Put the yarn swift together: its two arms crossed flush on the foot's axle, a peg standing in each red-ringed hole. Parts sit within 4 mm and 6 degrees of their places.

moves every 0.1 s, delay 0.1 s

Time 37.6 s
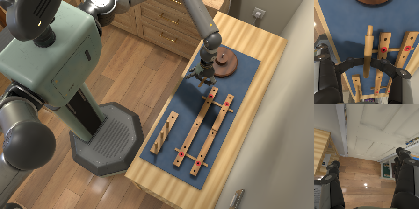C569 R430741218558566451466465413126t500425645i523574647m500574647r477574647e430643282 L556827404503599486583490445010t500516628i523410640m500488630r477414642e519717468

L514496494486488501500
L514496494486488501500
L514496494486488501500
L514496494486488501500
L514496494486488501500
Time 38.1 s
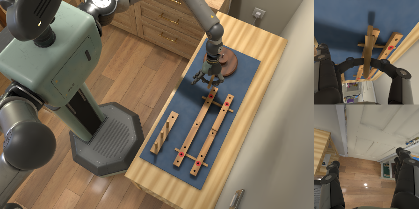C569 R430741218558566451466465413126t500425645i523574647m500574647r477574647e430643282 L565826400505592462593482469010t500516628i523410640m500488630r477414642e515718473

L514497494486488501500
L514496494486488501500
L514496494486488501500
L514496494486488501500
L514496494486488501500
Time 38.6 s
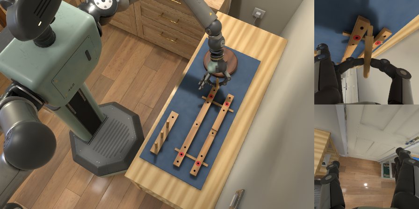C569 R430741218558566451466465413126t500425645i523574647m500574647r477574647e430643282 L573824396514580441598480496010t500516628i523410640m500488630r477414642e512721476

L514497493486488501500
L514497493486488501500
L513497493486488501500
L513496493486487501500
L514497493486487501500
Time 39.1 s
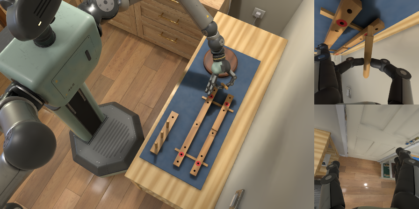C569 R430741218558566451466465413126t500425645i523574647m500574647r477574647e430643282 L582822392526563427596486522010t500516628i523410640m500488630r477414642e511727476

L514497493487488501500
L511498494487489501500
L508500495488489501500
L506506496492492500500e501516490
L506511497495496500500e503515487
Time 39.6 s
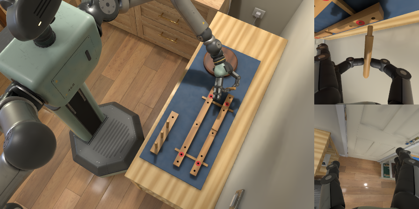C569 R430741218558566451466465413126t500425645i523574647m500574647r477574647e430643282 L589821389541546421589498545010t500516628i523410640m500488630r477414642e509735474

L503511497
L500509499
L499504500
hold
hold
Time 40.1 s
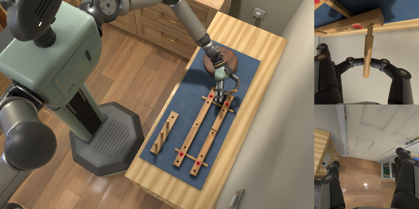C569 R430741218557566451466465413126t500425645i523574647m500574647r477574647e430643282 L591826388544542421588500548010t500516628i523410640m500488630r477414642e510740469

hold
L499499493
L500499486
L500499480
L500499479
